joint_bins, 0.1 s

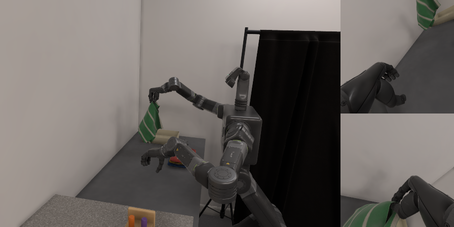R joints 89 54 -59 104 42 -91 56, 569 -327 404, 35 -13 -93, 87 -32 38, 0, tips 15 27 123, 20 40 122, 6 41 122, -12 47 122, -28 49 110. L joints 48 75 -51 134 54 -49 34, 414 212 193, 22 -12 -97, -84 49 -26, 52, tips 15 -13 124, 21 -81 125, 4 -81 125, -13 -81 122, -27 -83 109. Torso joints 315. Base. Camera 178 1270 760, 15 -96 -26, -98 -17 6

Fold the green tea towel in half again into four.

128 121 127 130 124 122 133 0 128 128 128 128 128 128 128 128 128 128 128 128 128 128 128 128 128 128 128 128 128 128 139 128 128 128 128 128 128 128 128 128 128 128 128 128 128 128 128 128 128 128
